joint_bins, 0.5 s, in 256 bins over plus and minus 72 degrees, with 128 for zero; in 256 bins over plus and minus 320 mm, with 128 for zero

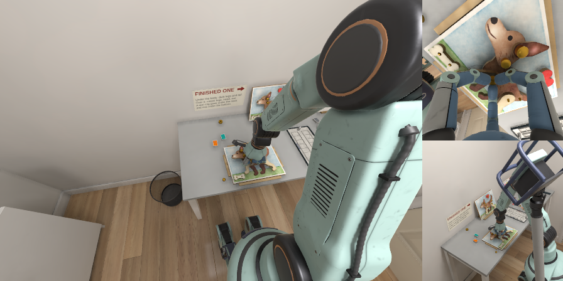R joints 9 16 132 4 22 48, 324 -56 38, 1 0 -100, 49 -87 0, 10, tips 0 -12 129, 11 6 130, -12 7 129. Torso joints 228. Base. Camera 43 196 666, 57 -12 -81, -21 -98 0

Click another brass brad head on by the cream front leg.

128 122 129 127 133 129 0 128 128 128 128 128 128 128 128 128 128 128 128 128
